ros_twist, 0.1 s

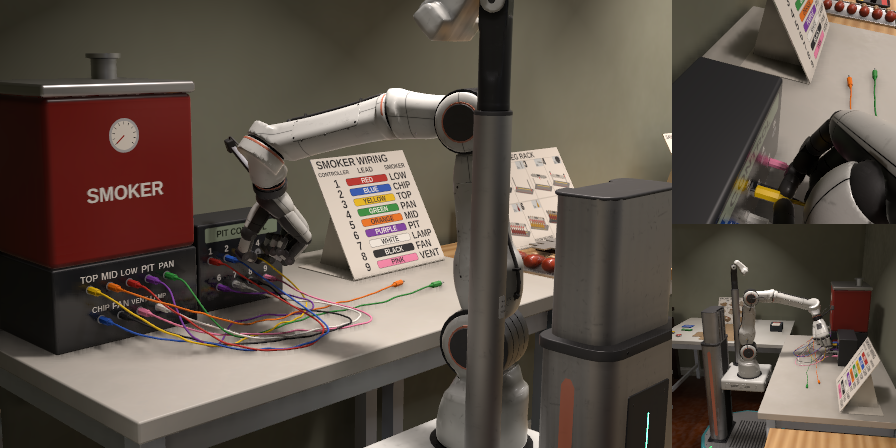R 612 40 92, 43 24 -87, -1 -96 -27, 0, tips 24 56 154, 27 78 156, 9 62 95, -14 58 84, -30 58 76. Base. Camera -844 1197 522, 71 -68 -18, -69 -72 0

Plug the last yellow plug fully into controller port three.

twist: {linear: {x: 0.019, y: 0.007, z: 0.003}, angular: {x: 0.00, y: 0.00, z: 0.00}}
gripper: {position: 0.000}
thumb: {thumb_x: 0.000, thumb_y: 0.000, thumb_z: 0.000}
index: {index_x: 0.000, index_y: 0.000, index_z: 0.000}
middle: {middle_x: 0.000, middle_y: 0.000, middle_z: -0.014}
ring: {ring_x: 0.000, ring_y: 0.002, ring_z: -0.013}
little: {little_x: -0.005, little_y: 0.009, little_z: -0.018}
cmd_vel: {linear: {x: 0.000, y: 0.000}, angular: {z: 0.00}}
